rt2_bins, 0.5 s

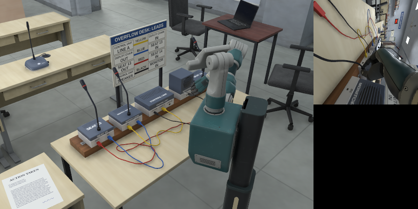R 307 -617 125, 67 -12 -73, 16 99 -1, 2, tips 15 34 124, 16 58 126, 7 45 62, -10 43 56, -22 42 51. Base. Camera -131 993 1128, 32 -77 -55, -92 -39 0

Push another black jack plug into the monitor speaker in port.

0 120 94 122 128 127 87 255 128 126 128 128 129 128 128 128 128 128 128 128 128 128 128 128 128 128
